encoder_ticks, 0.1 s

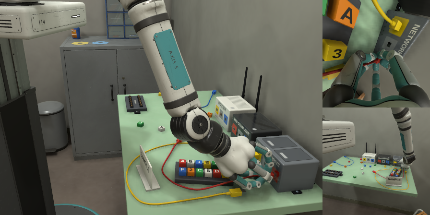R joints 19 81 72 -66 -36 67, 776 -112 39, 72 31 -62, 70 -34 63, 13, tips 0 -11 145, 14 -5 147, 10 14 142, -9 11 146, -10 -5 144. Torso joints 861. Base. Camera 659 -753 472, -20 90 -39, 97 23 1
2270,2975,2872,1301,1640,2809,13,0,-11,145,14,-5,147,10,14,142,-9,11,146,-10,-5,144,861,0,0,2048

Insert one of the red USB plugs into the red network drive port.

2262,2981,2850,1297,1645,2824,0,0,-5,142,3,-1,140,9,13,142,-2,2,140,-2,-1,140,861,0,0,2048
